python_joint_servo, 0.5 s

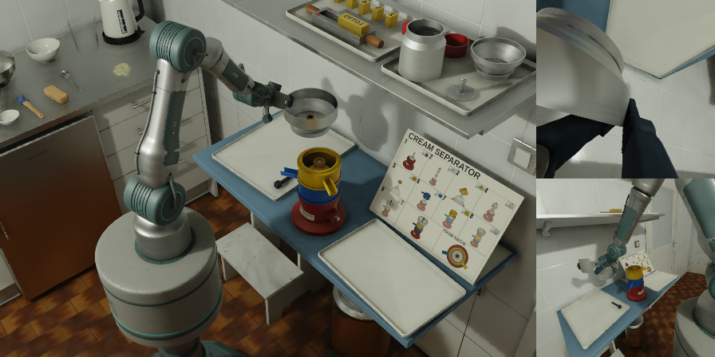R joints -26 19 124 1 -17 0, 593 279 291, 72 36 -59, -44 90 0, 1. Torso joints 268. Base. Camera -201 -1200 1449, 32 67 -67, 89 -46 -4
arm.servo_j([-0.462, 0.328, 2.172, 0.010, -0.301, -0.001])
arm.gripper.move(0.001)
torso.move(0.268)
base.move(0.000, 0.000, 0.000)

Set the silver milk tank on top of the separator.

arm.servo_j([-0.326, 0.076, 2.330, 0.071, -0.208, -0.071])
arm.gripper.move(0.000)
